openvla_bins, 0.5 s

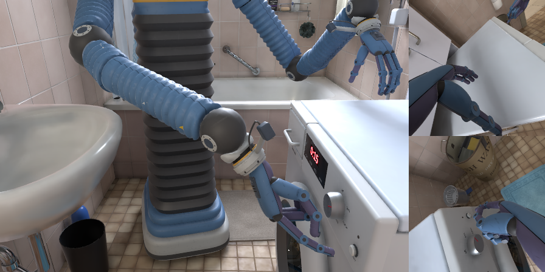R 224 127 540, 98 20 6, -19 97 -14, 0, tips 35 90 107, 30 118 142, 5 31 68, -9 29 61. L 480 -153 887, 2 92 40, -20 -39 90, 116, tips 15 27 139, 23 -111 142, 6 -111 142, -11 -111 137. Camera 1135, -2 -92 -40

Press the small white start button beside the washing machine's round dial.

141 125 130 128 128 128 0 128 128 128 128 128 128 128 128 128 128 128 128 128 128 128 128 128 128 255 128 128 128 128 128 128 128 128 128 128 128 128
